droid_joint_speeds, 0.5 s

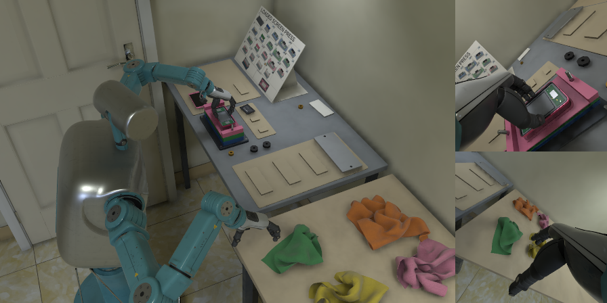R joints 140 84 -92 123 87 -86 39, 474 -370 194, 0 0 -100, 100 0 0, 96, tips 15 -12 123, 21 106 124, 4 106 125. L joints 106 75 -79 119 66 -78 55, 544 356 93, 0 0 -100, -99 -17 0, 45, tips 15 -17 124, 21 -76 125, 4 -79 125. Torso joints 156. Base. Camera 229 -1176 1318, 15 72 -68, 97 -23 -2

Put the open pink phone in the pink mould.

[0.00, 0.00, 0.00, 0.00, 0.00, 0.00, 0.00, 0.00, 0.000, 0.000, 0.000, 0.000, 0.000, 0.000, 0.000, 0.000, 0.000, -0.05, 0.03, -0.02, 0.02, -0.04, 0.05, 0.01, 0.69, 0.000, 0.000, 0.000, 0.000, 0.000, 0.000, 0.000, 0.000, 0.000, 0.000, 0.000, 0.000, 0.000]
